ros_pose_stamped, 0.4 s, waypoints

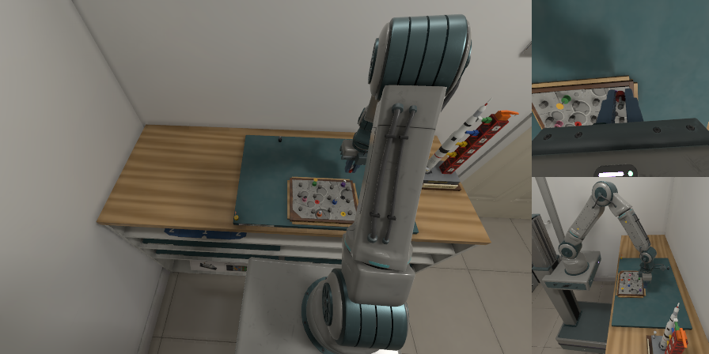R 519 -89 101, 0 0 -100, 5 -100 0, 14. Base. Camera -5 157 755, 57 6 -82, 10 -99 0
pose: {position: {x: 0.5191, y: -0.0890, z: 0.1005}, orientation: {x: -1.000, y: -0.024, z: 0.000, w: 0.001}}
gripper: {position: 0.0136}
base: {forward: 0.0000, left: 0.0000, turn_left: 0.000}

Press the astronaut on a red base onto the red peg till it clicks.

pose: {position: {x: 0.4380, y: -0.0046, z: 0.0909}, orientation: {x: -0.999, y: -0.041, z: 0.002, w: 0.004}}
gripper: {position: 0.0000}
